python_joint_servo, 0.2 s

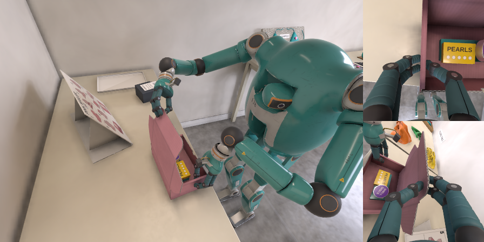R joints 47 45 -21 98 90 -53 8, 562 -87 261, 41 83 -38, 69 -1 72, 0, tips 0 -7 144, 12 10 147, -12 4 145. L joints 46 33 -43 109 30 -94 150, 487 114 56, 43 -2 -90, 0 -100 2, 3, tips 0 9 145, 12 -11 146, -12 -11 146. Torso joints 484. Base. Camera 721 433 699, -32 -68 -66, -92 39 4
right.servo_j([0.812, 0.787, -0.370, 1.708, 1.572, -0.926, 0.139])
right.gripper.move(0.000)
right.move_thumb(0.000, -0.007, 0.144)
right.move_index(0.012, 0.010, 0.147)
right.move_middle(-0.012, 0.004, 0.145)
left.servo_j([0.801, 0.575, -0.756, 1.895, 0.528, -1.636, 2.609])
left.gripper.move(0.003)
left.move_thumb(0.000, 0.009, 0.145)
left.move_index(0.012, -0.011, 0.146)
left.move_middle(-0.012, -0.011, 0.146)
torso.move(0.484)
base.move(0.000, 0.000, 0.000)

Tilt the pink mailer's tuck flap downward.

right.servo_j([0.717, 0.772, -0.346, 1.771, 1.522, -0.824, -0.008])
right.move_thumb(0.000, 0.019, 0.128)
right.move_index(0.012, -0.020, 0.131)
right.move_middle(-0.012, -0.015, 0.134)
left.servo_j([0.804, 0.576, -0.754, 1.896, 0.528, -1.638, 2.609])
left.gripper.move(0.000)
left.move_thumb(0.000, -0.021, 0.126)
left.move_index(0.012, 0.010, 0.134)
left.move_middle(-0.012, 0.012, 0.134)
